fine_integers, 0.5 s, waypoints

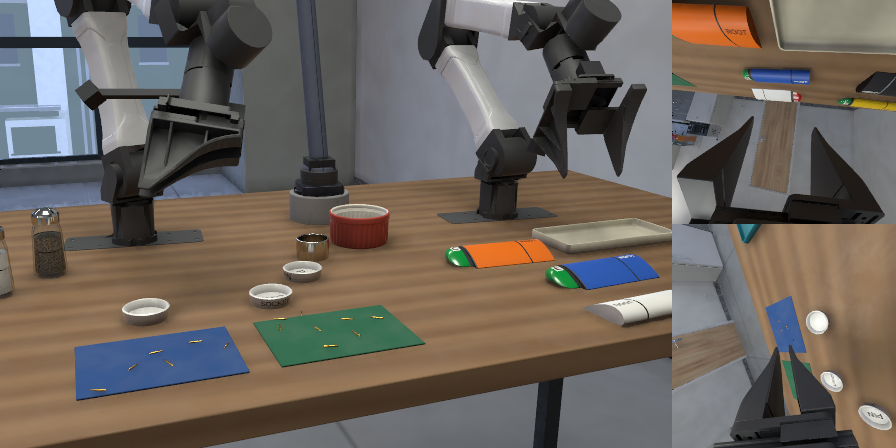R 348 -278 144, 63 -24 -74, -76 2 -65, 14. L 293 310 123, 76 -11 -64, 15 99 1, 75. Camera 1120 -278 301, -93 26 -26, 26 96 0
34843,-27803,14418,-17678,19805,-9089,1367,29265,31011,12345,1793,22613,-631,7500

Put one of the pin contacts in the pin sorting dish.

41502,-28038,12658,-9410,25388,-7169,1367,29254,31021,12346,1789,22613,-630,7500
